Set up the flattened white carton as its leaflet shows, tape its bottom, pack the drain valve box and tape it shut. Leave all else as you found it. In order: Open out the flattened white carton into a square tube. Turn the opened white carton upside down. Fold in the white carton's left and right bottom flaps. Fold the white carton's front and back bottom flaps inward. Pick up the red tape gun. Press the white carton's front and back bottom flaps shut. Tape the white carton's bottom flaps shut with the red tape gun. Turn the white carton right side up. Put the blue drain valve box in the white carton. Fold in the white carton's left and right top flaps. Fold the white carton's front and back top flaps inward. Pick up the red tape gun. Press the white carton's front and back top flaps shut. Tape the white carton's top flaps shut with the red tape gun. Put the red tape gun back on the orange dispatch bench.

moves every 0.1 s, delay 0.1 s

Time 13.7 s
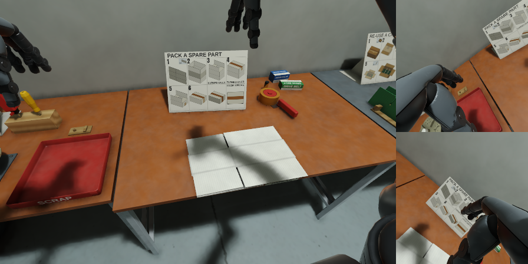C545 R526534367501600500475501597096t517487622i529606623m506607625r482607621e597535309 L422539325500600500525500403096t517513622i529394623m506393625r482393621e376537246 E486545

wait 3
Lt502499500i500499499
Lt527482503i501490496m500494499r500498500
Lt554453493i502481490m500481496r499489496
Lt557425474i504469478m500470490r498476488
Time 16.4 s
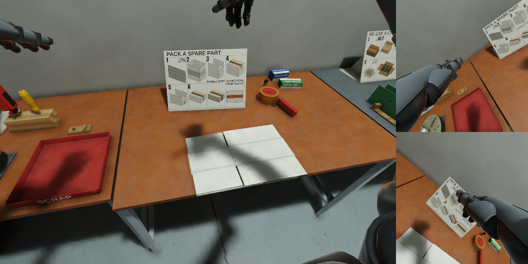C545 R526534367501600500475501597000t567596579i528585606m506590613r483590611e597535309 L421539325500600500525500403028t558397574i533357596m506347601r478356597e376537245 E486546

Ri500498499
hold
L502501500500501499500
L505502501500502498500
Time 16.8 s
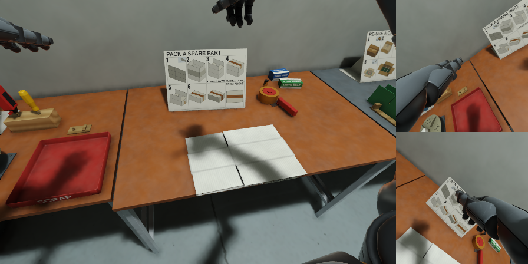C545 R526534367501600500475501597000t567595579i527581605m506585611r484579606e597535309 L421539325500600500525500403028t558397574i533357596m506347602r478356597e376537245 E486546

L509503501500503496500e500501500
L513504502500504493500e499500497
L516504503501506491500e499502497
L520504503501507489500e499503498
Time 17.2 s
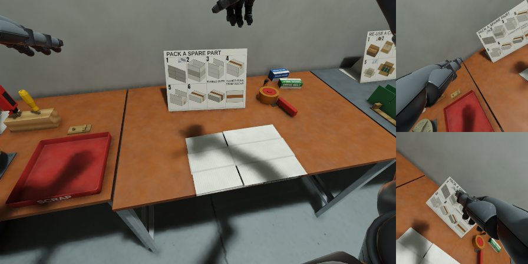C545 R526534367501600500475501597000t567595579i527581605m506585610r484579606e597535309 L426541326508600500520499402028t558397574i533357596m506347602r478356597e376538245 E486546

L524504502500507486500e499505499
L528504502500507483500e499503497
L530502502501507481500e498505495
L532497501501507478500e498505495
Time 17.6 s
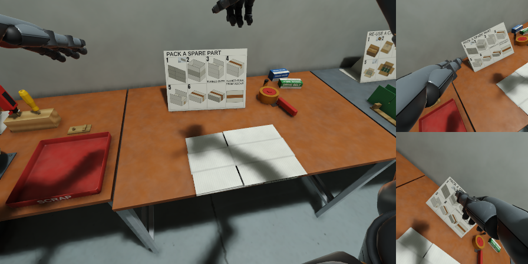C545 R526534367501600500475501597000t567595579i527581605m506585610r484579606e597535309 L438542327530596499508497400028t558397574i533357596m506347602r478356597e375539244 E486546

L532493501500506474500e499505496
L531488503499504471500e498506495
L528484505499501468500e498507494
L523478508498498465500e499507495
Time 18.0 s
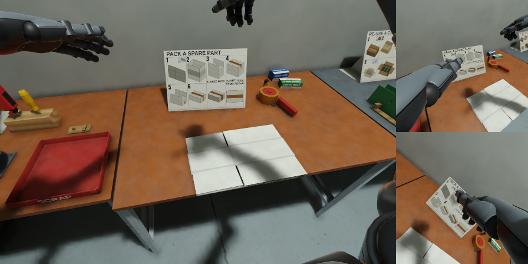C545 R526534367501600500475500597000t567595579i527581605m506585610r484579606e597535309 L453538328564577496498496400028t558397574i533357596m506347602r478356597e375541243 E486546

L517473512494494461500e498507494
L511470516489489457500e498508494
L505469519481485451500e498507493
L498472521473483449500e499507495
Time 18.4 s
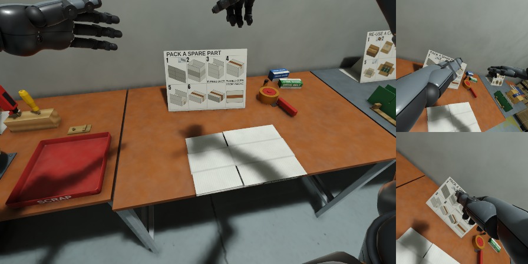C545 R526534367501600500475501597000t567595579i527581605m506585610r484579606e597535309 L461524334596527500505483402028t558397574i533357596m506347602r478356597e374544241 E486546

L493478521469484450500e499507496
L490486520467486451500
L486493521466488452500
L482500522465489452500
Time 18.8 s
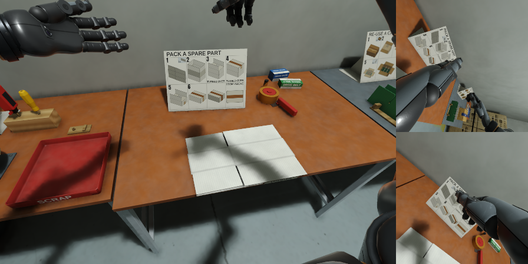C545 R526534367501600500475501597000t567595579i527581605m506585610r484579606e597535309 L457514345587459527495439421028t558397574i533357596m506347602r478356597e373547239 E486546

L478509522465489452500
L475517521464488451500
L474526520464488450500
Re500501500 L474534517465487450500e500506498
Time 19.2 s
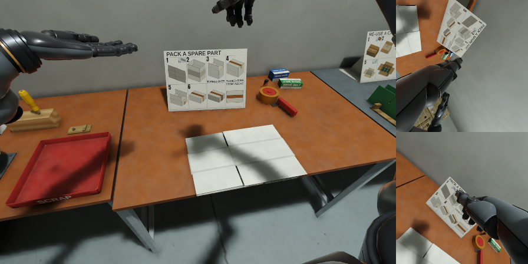C545 R526534367501600500475501597000t567595579i527581605m506585610r484579606e597535309 L445518356536436568451425455028t558397574i533357596m506347602r478356597e373549238 E486546

L475542513466486451500e499504498
L476548509466485450500e500504498
L479553504467484451500e500504498
L481559498468481451500e500504498
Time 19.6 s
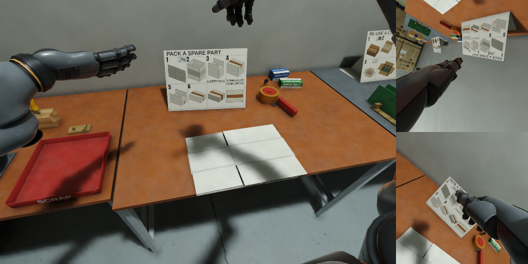C545 R526534367501600500475501597000t567595579i527581605m506585610r484579606e597536309 L432539362479474594413462470028t558397574i533357596m506347602r478356597e373553237 E486546

L481569495467477451500e500509499
L479575495465473454500e502512506
L479576500466475464500e504519512
L484567505470484479500e507525518
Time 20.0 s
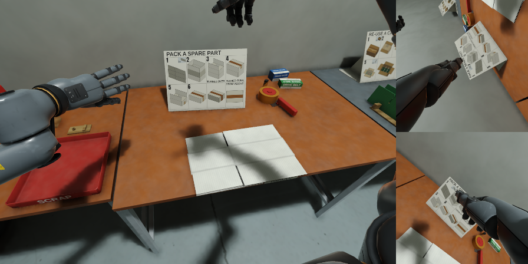C545 R526534367501600500475500597000t567595579i527581605m506585610r484579606e597535309 L422573360452545575417505444028t558397574i533357596m506347601r478356597e373556238 E486546

L491559507474493488500e510528521
L500554505476500492500e512528521
L508552502477504492500e513527520
L516548498478507491500e514525519
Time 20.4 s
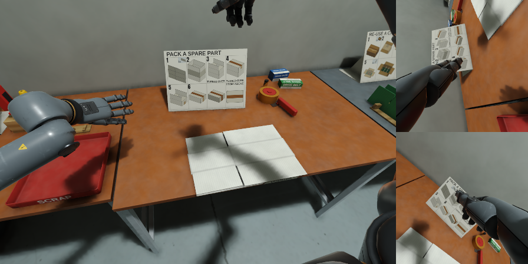C545 R526534367501600500475500597000t567595579i527581605m506585610r484579606e597535309 L419601361458578546423496437028t558397574i533357596m506347601r478356597e377568246 E486546

L522542494480510490500e515523517
L526537491483511489500e515521514
L529532489485512488500e515519513
L530526488486512488500e515517512
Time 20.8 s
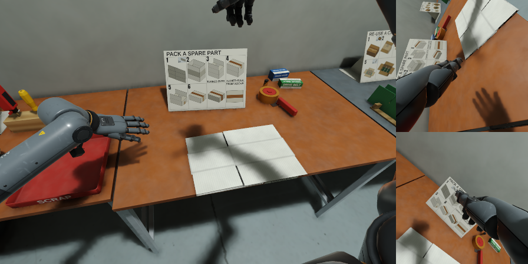C545 R526534367501600500475501597000t567595579i527581605m506585610r484579606e597535309 L430620357477594526413492451028t558397574i533357596m506347601r478356597e384579253 E486546

L530520488488512489500e515516511
L529516489490511489500e514514510
L527512490492510489500
L524509490494509490500
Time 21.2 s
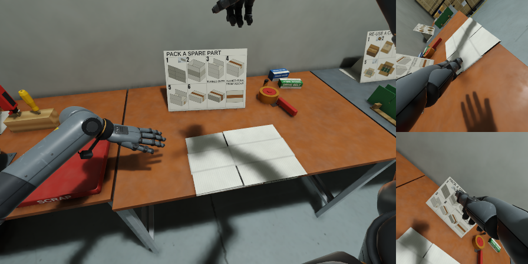C545 R526534367501600500475500597000t567595579i527581605m506585610r484579606e597535309 L444629351498599511405501468028t558397574i533357596m506347601r478356597e390586258 E486546

L520506491495508491500
L516504493496506493500
L512502496498504495500
L508501497499503496500
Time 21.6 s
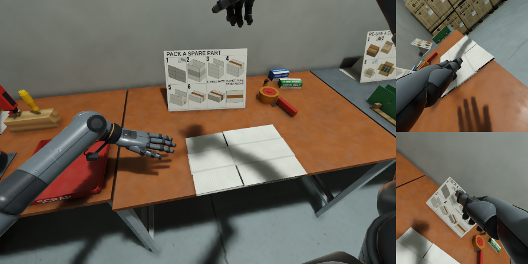C545 R526534367501600500475501597000t567595579i527581605m506585610r484579606e597535309 L453631348511599504403512479028t558397574i533357596m506347601r478356597e394589261 E486546

L504500498499502498500
hold
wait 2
R499500500
R497500499499500502500
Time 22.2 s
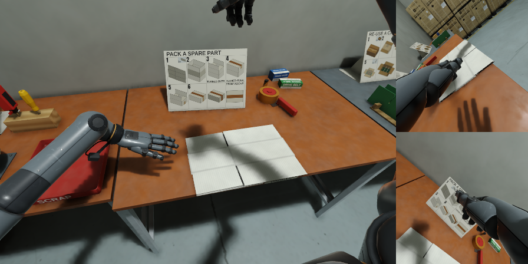C545 R526534367501600500475501597000t567595579i527581605m506585610r484579606e597535309 L455631347514599503403514481028t558397574i533357596m506347601r478356597e395590261 E486546

R494500498498501505500e501499499
R490500497498502507500e502498498
R486500495497502510500e502499498
R483500493495503513500e502500498
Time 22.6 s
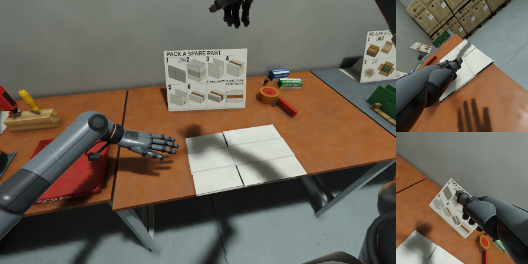C545 R523534366494600497477501597000t567595579i527581605m506585610r484579606e597535309 L455631347514599503403514481028t558397574i533357596m506347601r478356597e395590261 E486546

R480499492493504516500e502499498
R477497491492504518500e503498497
R475495490489505520500e503498497
R474492489486507523500e503499497
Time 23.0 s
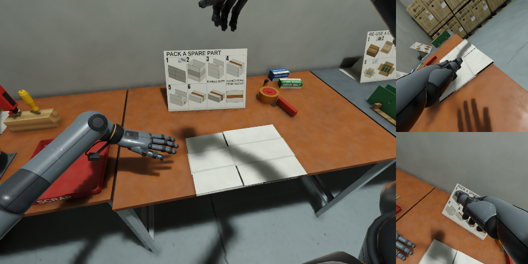C545 R514534362472595489481506598000t567595579i527581605m506585610r484579606e598534308 L455631347514599503403514481028t558397574i533357596m506347601r478356597e395590261 E486546

R473489489483509525500e503499497
R474486489480511527500e504499496
R475482490476512529500e505499495
R477478492472514531500e505499495
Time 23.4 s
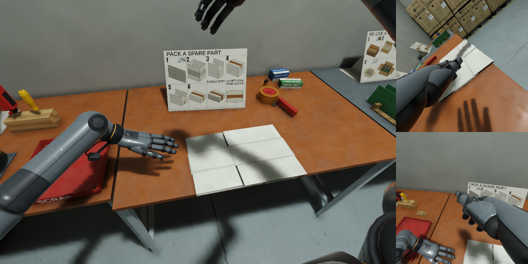C545 R500528357437573473489526596000t567595579i527581605m506585610r484579606e599533307 L455631347514599503403514481028t558397574i533357596m506347601r478356597e395590261 E486546

R480473496468516532500e505499495
R485470502464517532500e506499494
R491468510459518533500e505497494
R498468518455519534500e505498494
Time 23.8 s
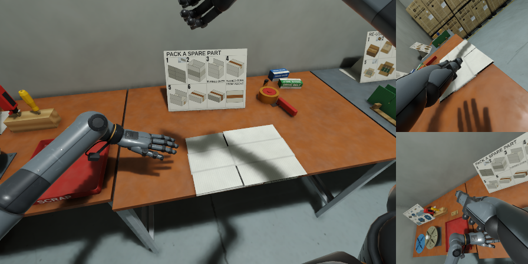C545 R490515355407520470489564576000t567595579i527581605m506585610r484579606e601533304 L455631347514599503403514481028t558397574i533357596m506347601r478356597e395590261 E486546

R505469527451519535500e505498494
R513474535448520535500e505498494
R522480543445521536500e506499493
R530490550442521537500e506500493
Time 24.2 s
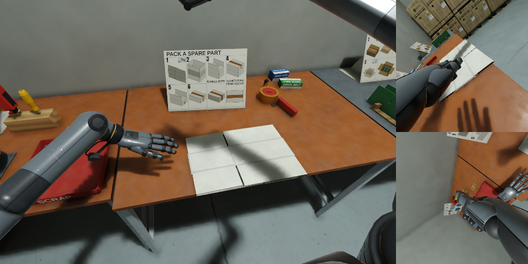C545 R492499368409460508463590523000t567595579i527581605m506585610r484579606e603532302 L455631347514599503403514481028t558397574i533357596m506347601r478356597e395590261 E486546

R537500554440521539500e506500493
R543510554440520541500e506498492
R546517549442519541500e507496490
R545519540445518541500e506495490
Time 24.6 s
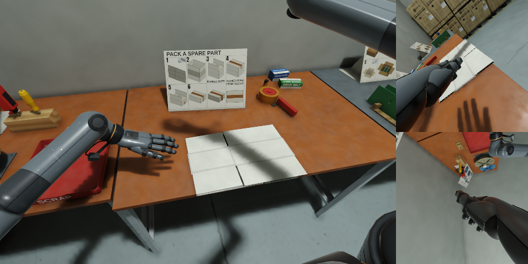C545 R509499394450458576417549473000t567595579i527581605m506585610r484579606e606531299 L455631347514599503403514481028t558397574i533357596m506347601r478356597e395590261 E486546

R540517528450515541500e506495490
R534517519454513540500
R530518512456511539500
R526521507458511538500
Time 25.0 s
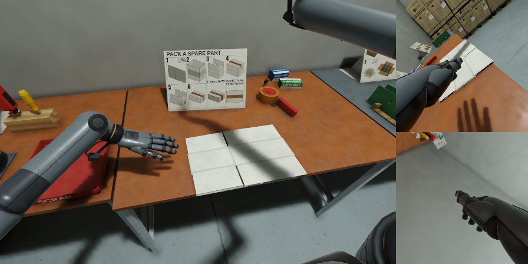C545 R528509409483511598405471487000t567595579i527581605m506585610r484579606e608529295 L455631347514599503403514481028t558397574i533357596m506347601r478356597e395590261 E486546

R524527505457512538500
R526541505454515538500
R531558506450520538500
R536573506450526533500
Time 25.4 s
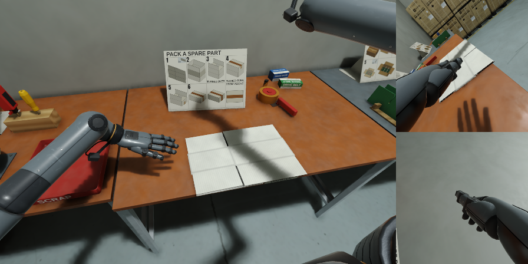C545 R540524411478562575439431539000t567595579i527581605m506585610r484579606e610526291 L455631347514599503403514481028t558397574i533357596m506347601r478356597e395590261 E486546

R540580504453530527500e500502501
R543581499458533522500e500502501
R543576494462534517500
R543573488466534513500
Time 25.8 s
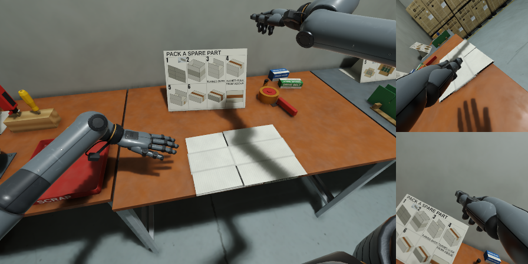C545 R556559410467589530497467594000t567595579i527581605m506585610r484579606e611527290 L455631347514599503403514481028t558397574i533357596m506347601r478356597e395590261 E486546

R541566483470534510500
R540559480473534507500
R537553477475532504500
R533546475478530502500
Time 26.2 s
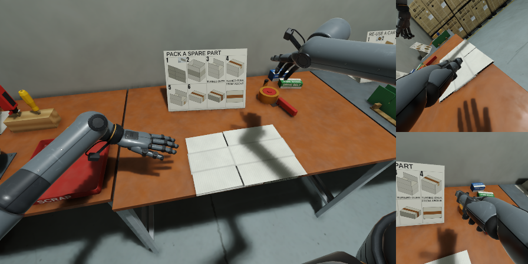C545 R575589402460591505548516586000t567595579i527581605m506585610r484579606e611531292 L455631347514599503403514481028t558397574i533357596m506347601r478356597e395590261 E486546

R529539475482527501500
R527533476484524499500
R524527478486522498500
R520522480489519498500e498500503
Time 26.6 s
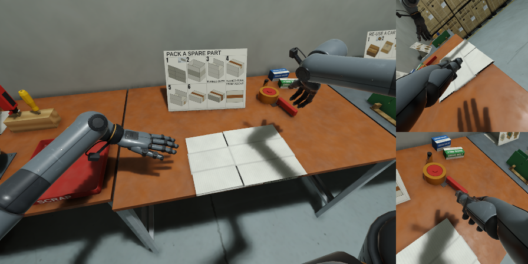C545 R588606391458591496577538551000t567595579i527581605m506585610r484579606e611533293 L455631347514599503403514481028t558397574i533357596m506347601r478356597e395590261 E486546

R516517483491515498500
R512513486493512498500
R509510488494509498500
R506506493496505498500
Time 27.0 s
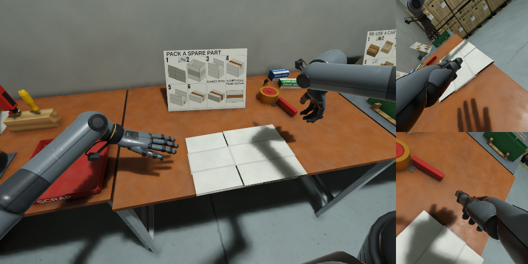C545 R596615383459591493588541524000t567595579i527581605m506585610r484579606e610533293 L455631347514599503403514481028t558397574i533357596m506347601r478356597e395590261 E486546

R503502497498502499500
hold
hold
hold
hold
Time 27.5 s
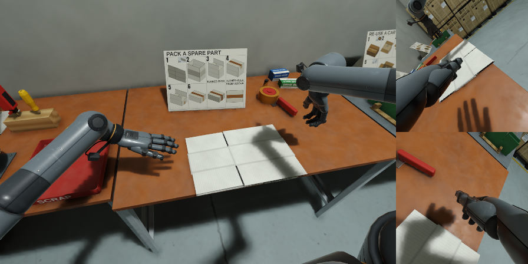C545 R598616381460591492590541518000t567595579i527581605m506585610r484579606e610534294 L455631347514599503403514481028t558397574i533357596m506347601r478356597e395590261 E486546

R497521500 L503517500
R495541499 L507534500
R496550499 L508542501
R496549500501500500500 L508541501
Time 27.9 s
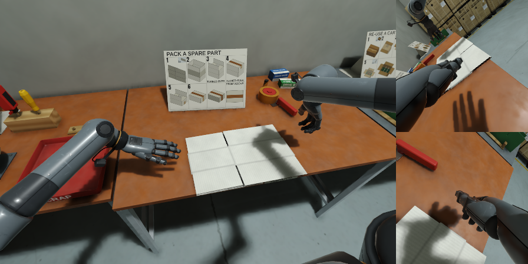C545 R596627381460591492590541518000t567595579i527581605m506585610r484579606e609537296 L457641347514599502403514481028t558397574i533357596m506347601r478356597e397592261 E486546

R496549499 L506540500
R497545498 L504538499
R498532499 L502531500
R500517500e495507507 L501521500
